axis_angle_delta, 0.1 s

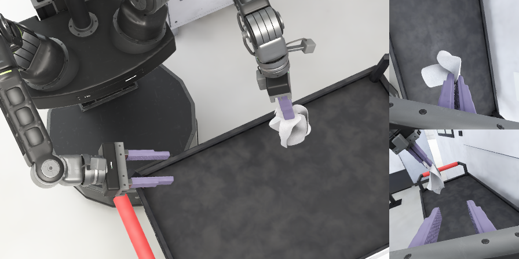R 593 18 1165, 25 89 -38, 96 -27 0, 49. L 593 331 1167, 39 9 -92, 85 -41 32, 4. Camera 1101 -72 2539, -38 13 -92, 42 91 -5

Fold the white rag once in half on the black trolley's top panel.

right position: -0.1 0.1 -0.1
left position: 0.0 0.0 0.0; rotation: 0.19 0.43 -0.88 1.1; gripper: 0.5
